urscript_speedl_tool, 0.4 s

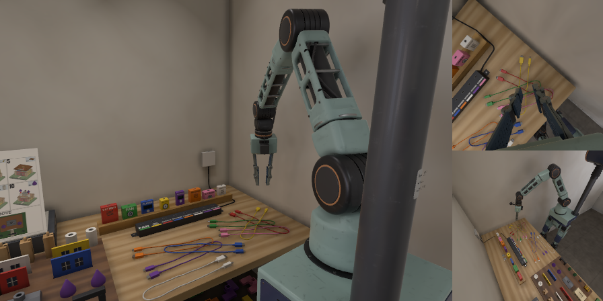R 144 335 974, 3 99 16, 100 -3 -3, 28. Camera 518, 0 22 98, 100 0 0

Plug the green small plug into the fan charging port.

speedl(in_tool([0.112, 0.049, 0.177, -0.09, 0.17, 0.72]), a=5)
rq_move(204)
